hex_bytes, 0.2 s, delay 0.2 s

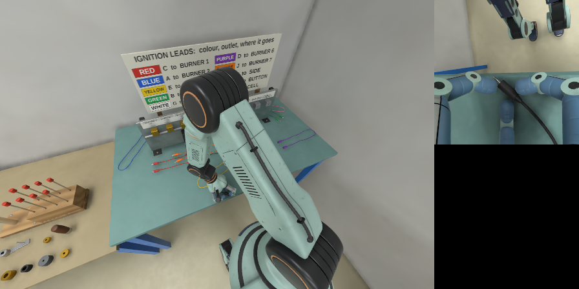R 52 717 254, 50 85 -17, -81 53 27, 25, tips 0 -21 133, 17 10 132, -18 11 133. Base. Camera 1547, 0 78 62, 100 0 0

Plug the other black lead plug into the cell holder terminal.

7FF80D815800800800E5C80081C7FF7EC7F38008147F37FF800800800
